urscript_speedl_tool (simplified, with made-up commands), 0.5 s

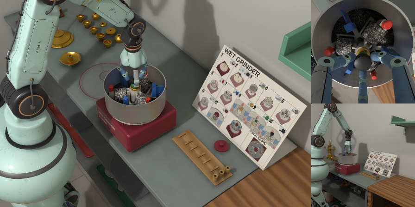R -79 1112 1180, 0 100 0, 95 0 -32, 37, tips 0 -27 146, 23 13 146, -23 13 147. Base. Camera 1365, 0 73 69, 100 0 0

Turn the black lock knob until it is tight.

speedl(in_tool([0.000, 0.000, 0.000, -0.01, 0.00, -2.04]), a=5)
rq_move(186)
set_thumb([0.000, -0.002, 0.000])
set_index([0.002, 0.002, 0.000])
set_middle([0.000, 0.000, 0.000])
set_base([0.000, 0.000, 0.000])
